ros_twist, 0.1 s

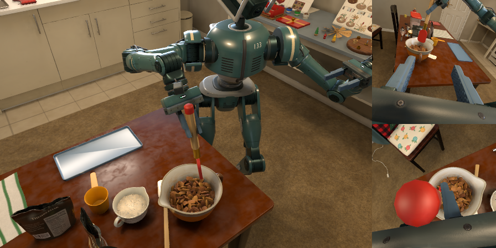R 619 -262 365, 54 30 -79, 35 -93 -11, 23. L 433 246 387, 25 -95 -17, -97 -25 2, 60. Base. Camera 1240 -327 922, -76 5 -65, 8 100 -1

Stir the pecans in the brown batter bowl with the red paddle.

right_twist: {linear: {x: 0.018, y: -0.051, z: 0.011}, angular: {x: -0.33, y: 0.06, z: -0.14}}
right_gripper: {position: 0.000}
left_twist: {linear: {x: -0.001, y: -0.001, z: 0.006}, angular: {x: 0.02, y: -0.08, z: 0.00}}
left_gripper: {position: 0.060}
cmd_vel: {linear: {x: 0.000, y: 0.000}, angular: {z: 0.00}}
